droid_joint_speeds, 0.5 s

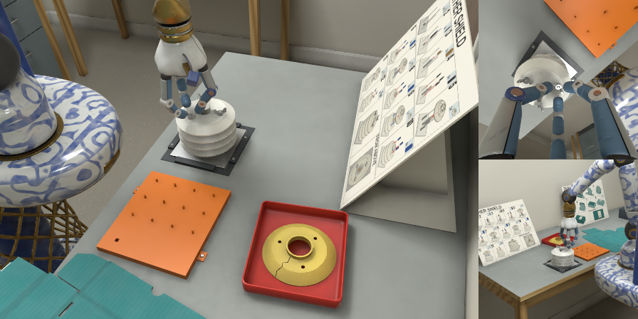R joints -18 8 2 126 -1 46 -169, 382 119 116, 0 0 -100, -99 -16 0, 21, tips 0 -19 146, 16 9 147, -17 9 147. Torso joints 527. Base. Camera 729 -473 614, -28 67 -69, 94 34 -6

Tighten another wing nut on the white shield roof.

[0.30, 0.04, 0.32, 0.02, -0.08, -0.04, -0.14, 0.85, 0.000, 0.000, 0.000, 0.000, 0.000, 0.000, 0.000, 0.000, 0.000, -0.002, 0.000, 0.000, 0.000]
